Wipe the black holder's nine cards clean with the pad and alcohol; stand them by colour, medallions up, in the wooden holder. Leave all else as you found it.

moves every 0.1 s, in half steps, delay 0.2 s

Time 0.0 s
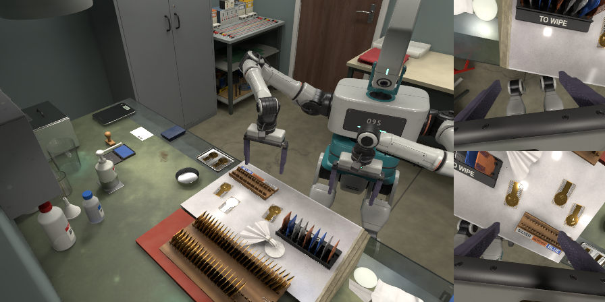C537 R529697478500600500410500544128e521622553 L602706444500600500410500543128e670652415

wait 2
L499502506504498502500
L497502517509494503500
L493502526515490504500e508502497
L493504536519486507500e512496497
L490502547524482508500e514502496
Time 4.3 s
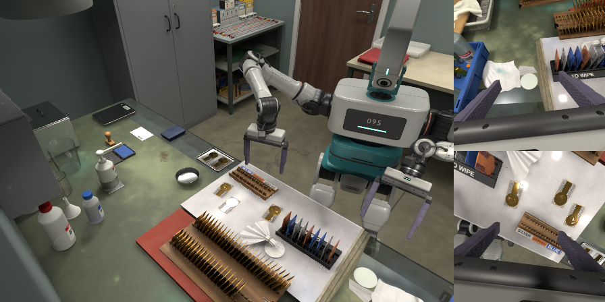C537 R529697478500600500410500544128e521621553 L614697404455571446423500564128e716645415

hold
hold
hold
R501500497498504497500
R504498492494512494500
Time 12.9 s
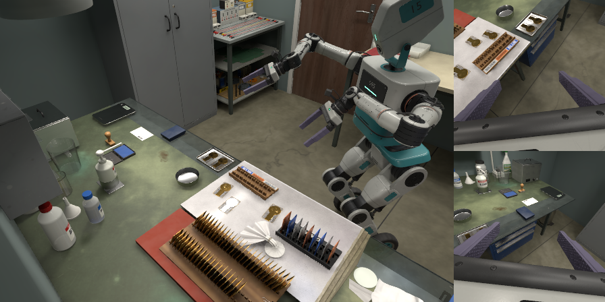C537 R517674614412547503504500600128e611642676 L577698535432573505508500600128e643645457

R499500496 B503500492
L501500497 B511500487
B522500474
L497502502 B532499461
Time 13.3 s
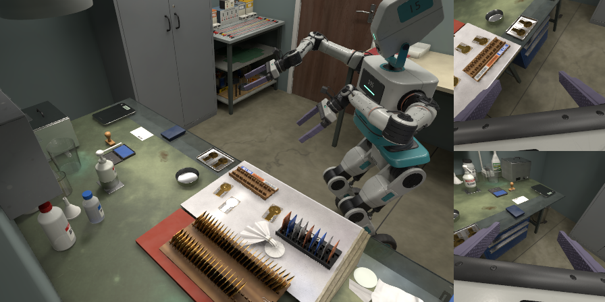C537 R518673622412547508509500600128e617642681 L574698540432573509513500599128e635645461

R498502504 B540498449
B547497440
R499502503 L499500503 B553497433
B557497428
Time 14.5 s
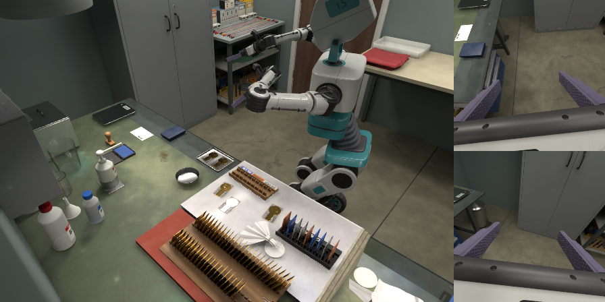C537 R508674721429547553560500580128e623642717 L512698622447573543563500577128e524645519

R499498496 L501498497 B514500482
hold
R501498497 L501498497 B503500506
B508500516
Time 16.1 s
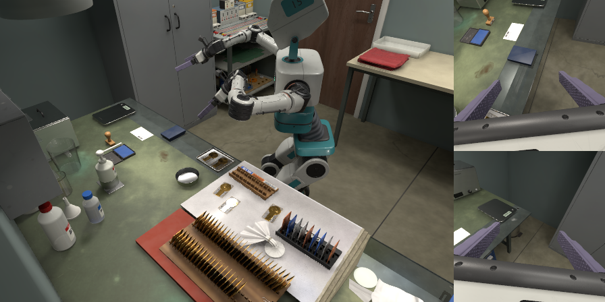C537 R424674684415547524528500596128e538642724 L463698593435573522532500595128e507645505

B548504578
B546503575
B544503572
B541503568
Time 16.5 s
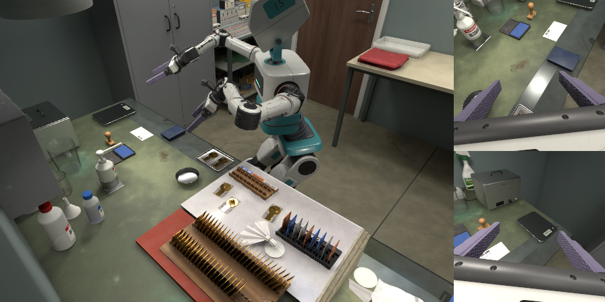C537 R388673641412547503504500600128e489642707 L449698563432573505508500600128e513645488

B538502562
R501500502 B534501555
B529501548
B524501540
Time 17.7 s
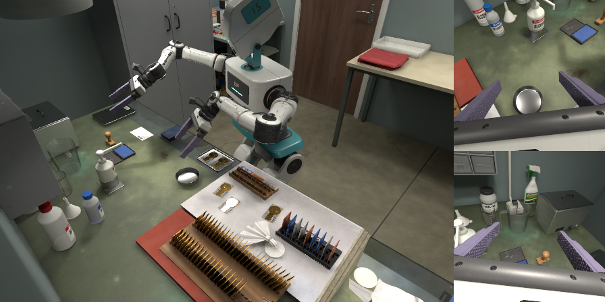C537 R359673573415547474471500596128e428642664 L442698518434573483475500597128e527645467

L505518497499494503500
L508540494498486504500
L513564491496480508500
L519580490495474511500
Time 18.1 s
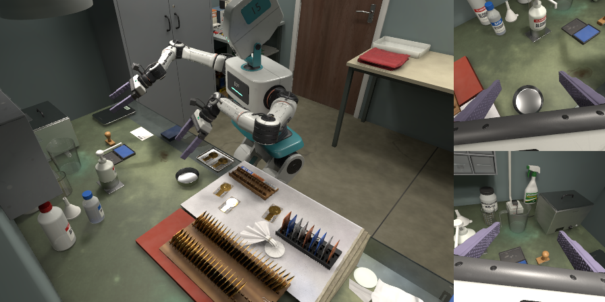C537 R359673573415547474471500596128e428642664 L442701518434572480471500596128e527646467

L521586488495472511500e452552518
L518584488497474509500e453554524
Re500500500 L511576488497480507500e466554518
L502568489498486504500e479548512
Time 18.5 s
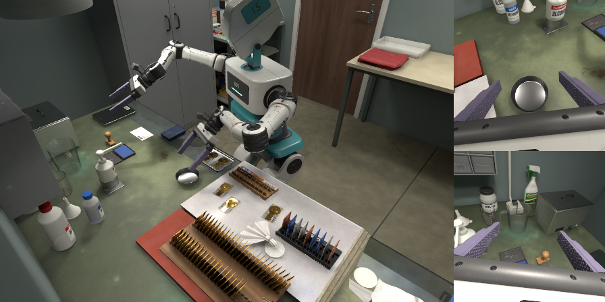C537 R359673573415547474471500596128e428642664 L446718515434567465454501589128e518655470

L492560488e490536507
L485552488e498528504
L486540490500500500500e499520503
L489528495e500512500
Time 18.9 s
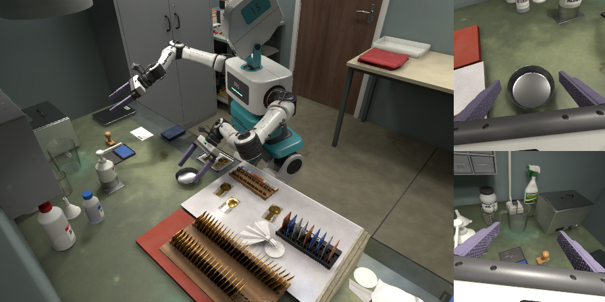C537 R359674573415547474471500596128e428642664 L446733512436564458446500584128e513666473

L494514499e498504501
L500506500
hold
L500500500500500500460
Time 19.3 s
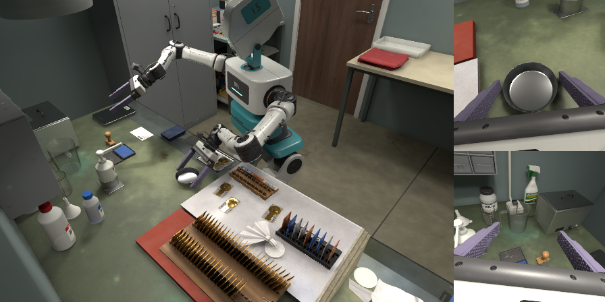C537 R359673573415547474471500596128e428642664 L444738511436564458446500584128e512669473

L500500500500500500460
L500500500500500500460
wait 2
L500500500500500500460
L500500500500500500490
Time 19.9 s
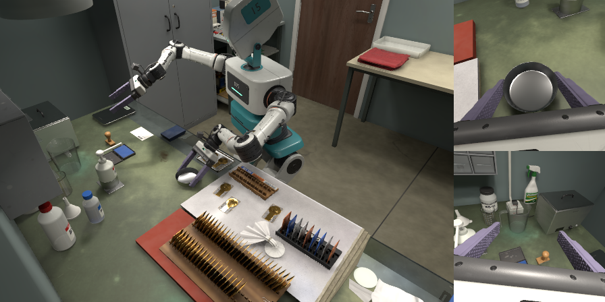C537 R359673573415547474471500596128e428642664 L444738511436564459446500584105e513669473

L500500500500500500490
L500500500500500500490
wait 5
L500488500
L498474501
L492458503500502500500
L483446507500508500500
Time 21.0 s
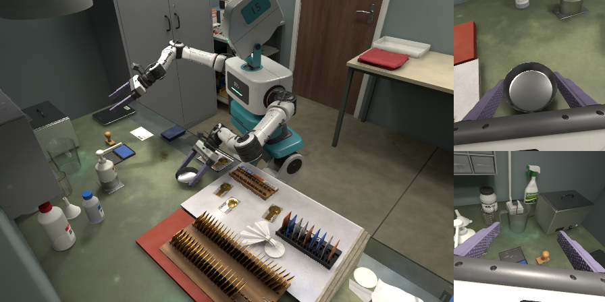C537 R359673573415547474471500596128e428642664 L444737511436564458446500584105e513669473

Re500500500 L461448517500516500500e502460496
R501502497500500500489 L438456526500526500500e498462501
R498504479498494501500 L418464535500534500500e495466503
R498508453499486503466 L408470539501540502500e494474506
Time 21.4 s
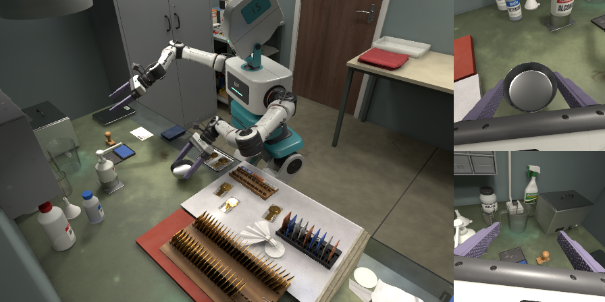C537 R359673573415547474471500596128e428642664 L437726514432564465454500589105e513662472

R497514427498480504500 L406472543501542502500e491478508
R499518407496474505460 L406474543500542500500e486478512
R497516398496470505478 L406472543500542500500e483476514
R497518398496470505475 L409472544501542502500e476478521
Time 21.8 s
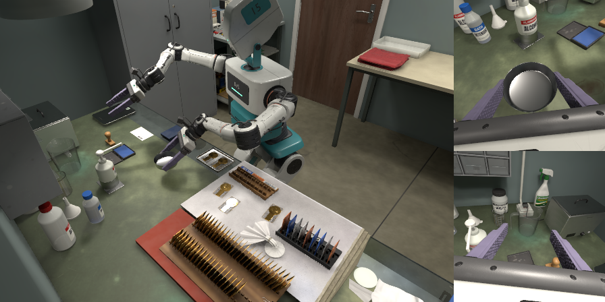C537 R358676561418545464460500592083e427644660 L418720523425565486482500598105e512656474

R499518397494470506500 L411474540501540502500
R499518397494470506475 L412478534500536500500
R500518399496470505500 L415484520500526500500
R500516399496470505480e501514440 L419488508501516502500
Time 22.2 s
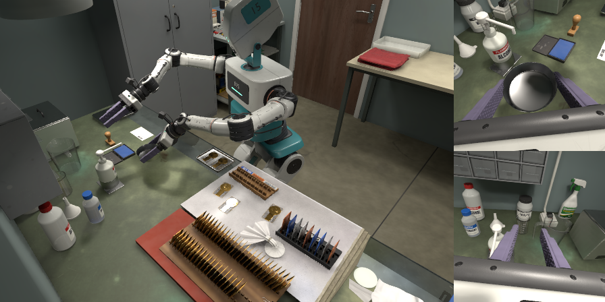C537 R358680538427540445441501580038e425648649 L398714532424565509512500599105e506651479

R500518402494472506500e504516437 L426494496
R501522411496474505494e506516433 L434500491
R500526438498482504500e507518452 L451502492
R500526467498490504500e504518473 L470502494
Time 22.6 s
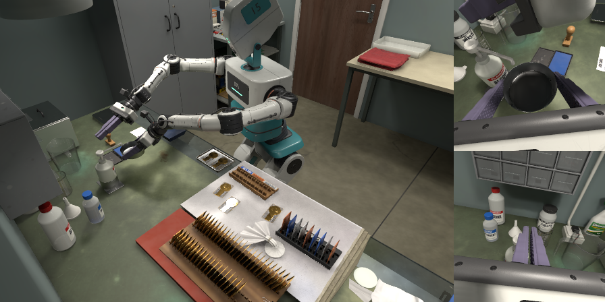C537 R357684516439536430425501566000e425652636 L380711533425564518523500597105e497650488

R501516487e502514492 L485502496
R501504497500498500500
hold
hold
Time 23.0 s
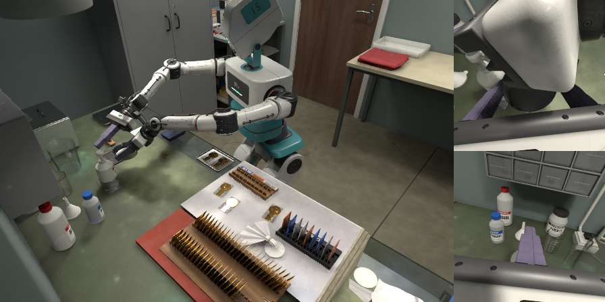C537 R357689510443534425420500560000e426655628 L374712532425564517522500597105e493652492

R500526500
R500550500
R500574500 L498494501
R499582498
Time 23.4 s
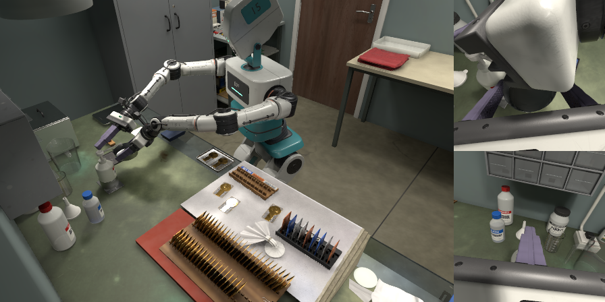C537 R358691510444535425420501560000e426656628 L375713532425564517522500597105e493653492

R500570500
R500558500
R500514500
R499474498e501444494 Le499498503
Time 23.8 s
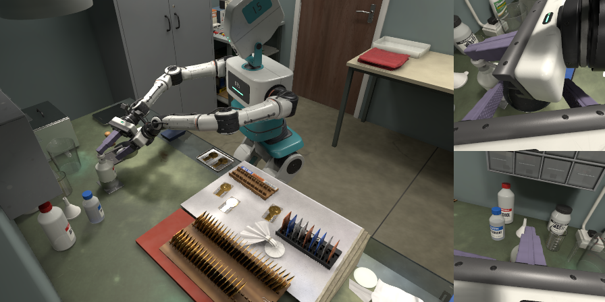C537 R357696510443530423420500559000e426664629 L375711532425563517522500597105e493652492

R499476498e502448489
R499494498
R503542498
R502580499
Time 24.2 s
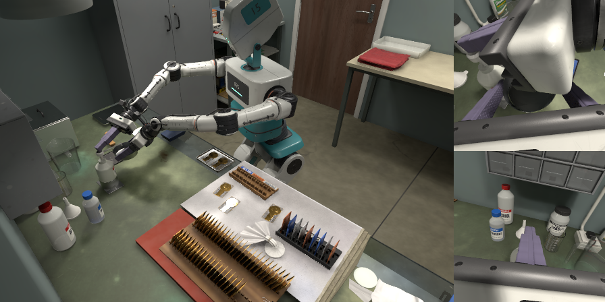C537 R357692510444534424420500559000e425658629 L375711532425564518522499597105e493653492

R503574498
R502558499
R502514499
R502474499e501440494 Le498502501
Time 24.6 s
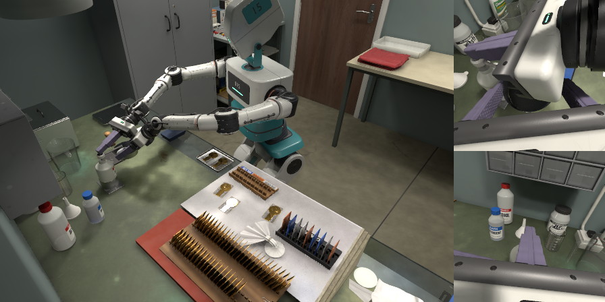C537 R357696510443530424420500560000e426665629 L375711532425563518523500597105e493653492

R503478498e503448493
R503496498
R503540498
R502580499
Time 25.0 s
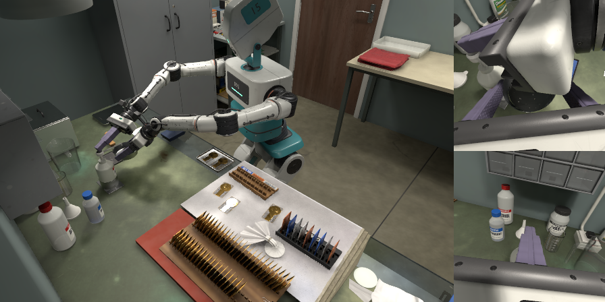C537 R357692510444534424420500559000e425658629 L375711532425564518522499597105e493653492

R502576499
R502558499
R502514499
R502474499e501440494 Le498502501
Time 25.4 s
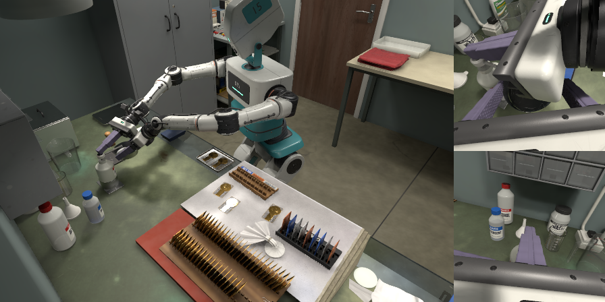C537 R357696510443530423420500560000e426665629 L375711532425563518522500597105e493653492

R502478499e502446492 Le497492507
R502496499
R502540499
R501580497
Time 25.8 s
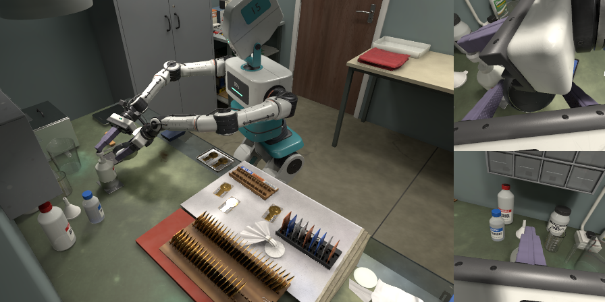C537 R357692510444534424420500559000e425658629 L375711532425564518522499597105e493652492

R501574497
R502558499 L496504498499500498500
R495514496502500499510 L496508498502500499500
R495510496502500499505
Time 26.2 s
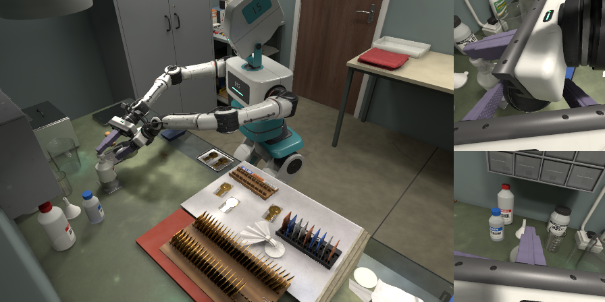C537 R357695510443530423420500559000e425664629 L375711532425564517523500597105e493652492

R495522496
hold
hold
hold
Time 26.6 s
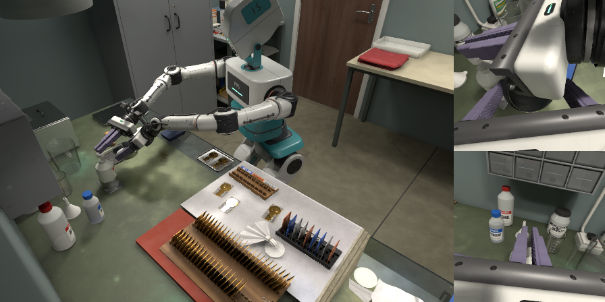C537 R357694510443529423419500559009e425664629 L375711532425563518523499597105e493652492

hold
hold
hold
hold
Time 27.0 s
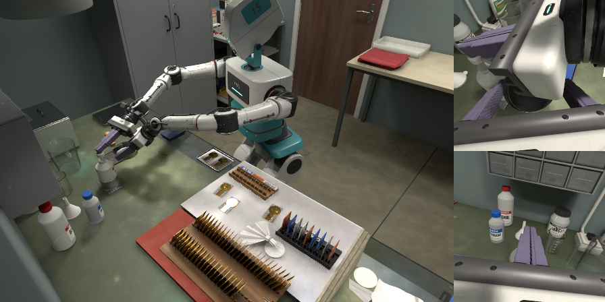C537 R357694509443529423419500559001e425664629 L375711532425563518523499597105e493652492

hold
hold
hold
hold
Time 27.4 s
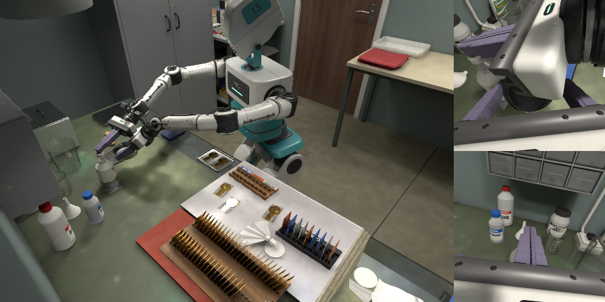C537 R357694509443529423419500559001e425664629 L375711532425563518522499597105e493652492

hold
hold
R500514500504498495500 L501502494499500498500
R500506500506494494500 L506502491
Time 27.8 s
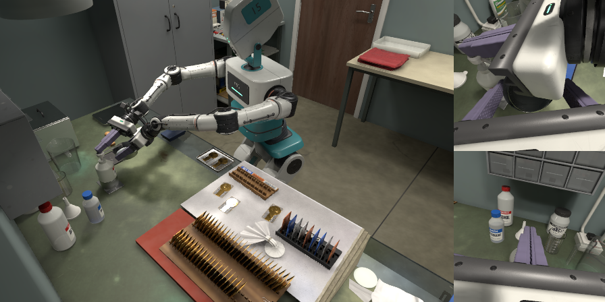C537 R357694509443529423419500559001e425664629 L375711532425563518522499597105e493652492

R505510497507490496500 L506502494
R503510498505488497500 L504502495498500501500
R510514493505486497500 L502500496
R512518492507486496500 L502500496499500498500
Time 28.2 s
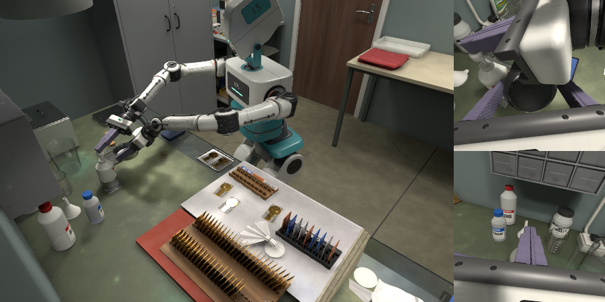C537 R357693509448532421416500555000e425658628 L376711531425564518522500597105e494652491

R503506501505486497500 L502500496
R498500504505484497500e528448455
R499504506507484496500e511486473
R501508504505490497500
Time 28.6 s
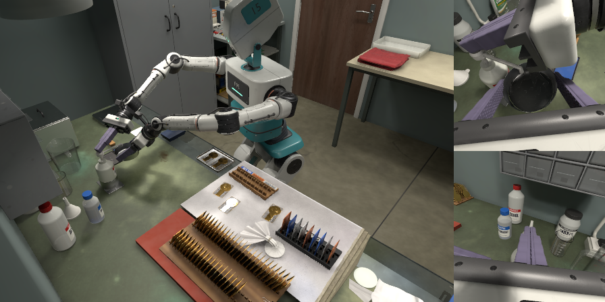C537 R357693509458533416411500545000e429644621 L376711530426565517522500597105e494651491

R501508504
hold
hold
hold
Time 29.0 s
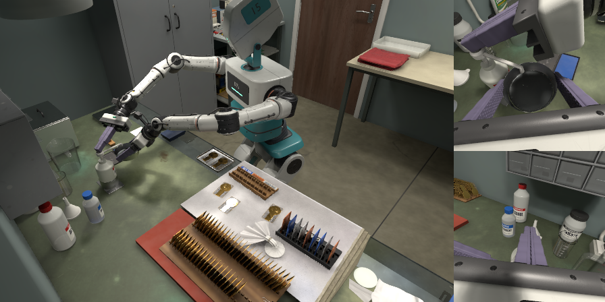C537 R357693509464536414408501539000e431643618 L376711530426565517522500597105e494651491

hold
hold
hold
R499510503
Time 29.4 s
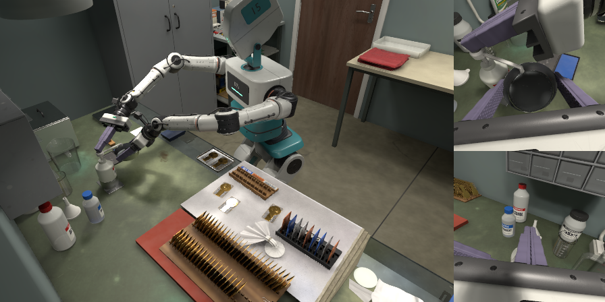C537 R357693509463536414408501539000e431643618 L376711530426565517522500597105e494651491

R499528503
R501546504
R501560504e488542511 L499502498
R501568504e489544509
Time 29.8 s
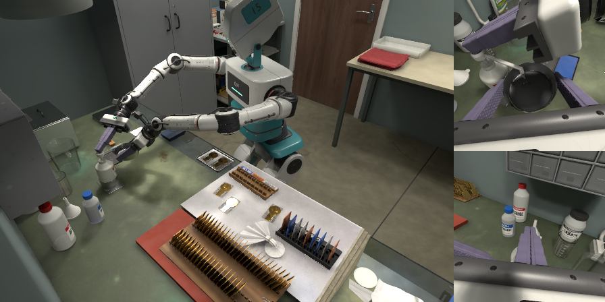C537 R357694509463535414408501539000e431644618 L376711530425564517522500597105e494651491

R501566504
hold
hold
hold
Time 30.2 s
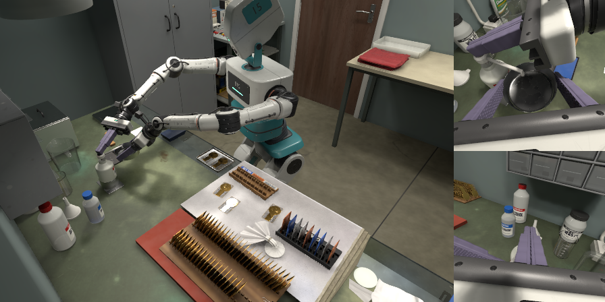C537 R357696509463531413408500539000e428650621 L377711531425564517523501597105e494651491

hold
hold
hold
hold
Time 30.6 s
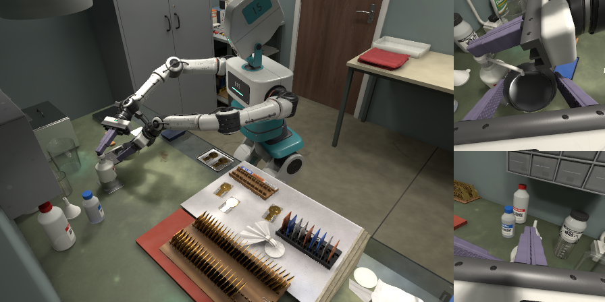C537 R357696509463531412408501539000e428651622 L377711531425564517523501597105e494651491

hold
hold
hold
hold
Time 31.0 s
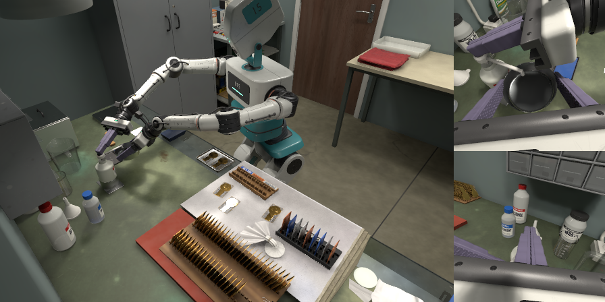C537 R357696509463531412408501539000e428651622 L377711530425564517522501597105e494651491

hold
hold
R499524503
R499494503e512460492
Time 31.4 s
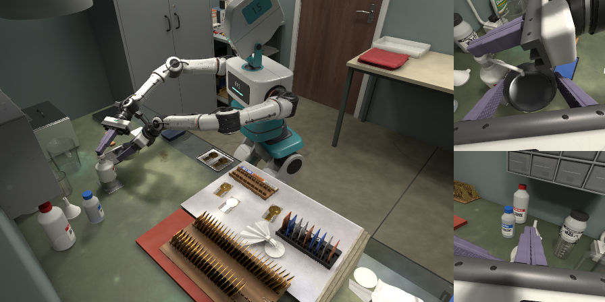C537 R357696509463531412408501539000e428651622 L377711530425564517522501597105e494651491

R499498503e508472490
R499512503e504494495
R499550503e494532502
R501586504
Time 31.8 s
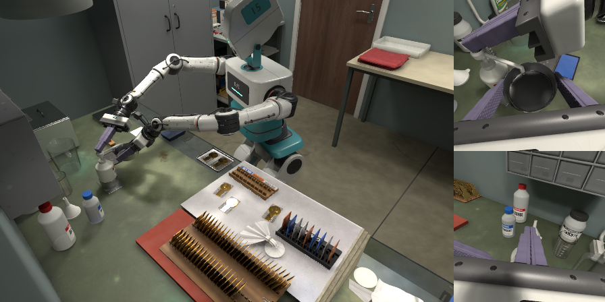C537 R357693509464535414408501539000e429646621 L376711530426565517523500597105e494651491

R501582504
R501568504
R499532503
R499496503
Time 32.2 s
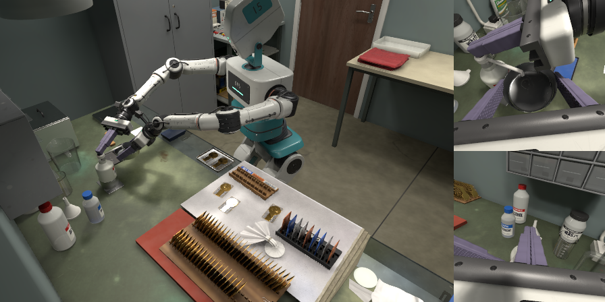C537 R357696509463531412408500539000e427652623 L377710531425564517522501597105e494651491

R499494503
R499512503
R501550502
R502586503
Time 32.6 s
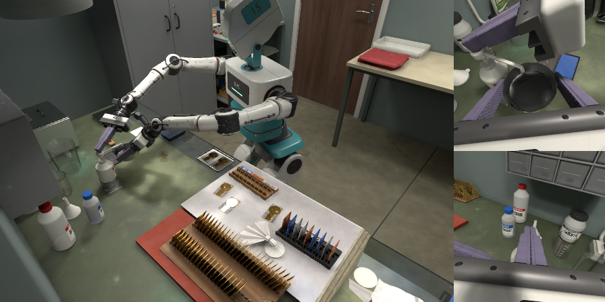C537 R357693509463535414408501539000e429646622 L376712530426565517523500597105e494651491

R501582504
R501568504
R499532503
R499496503
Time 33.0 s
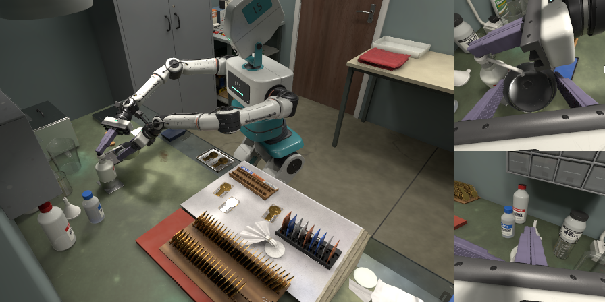C537 R357696509463531412408500539000e427653623 L377710531425564517522501597105e494651491

R501494502
R501512502
R501550502
R502586503
